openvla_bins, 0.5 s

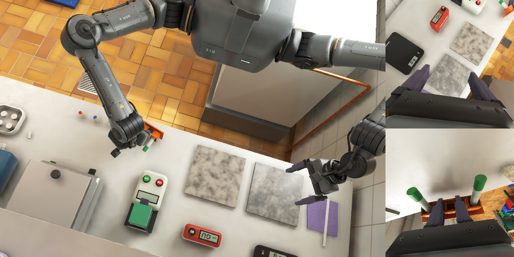R -191 11 1179, 15 -6 99, -86 -50 10, 28. L 324 181 967, -55 42 73, -15 -90 41, 94. Base. Camera 2036, 12 -37 -92

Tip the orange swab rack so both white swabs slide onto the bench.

127 130 135 176 157 122 0 128 128 128 128 128 128 255 128 128 128
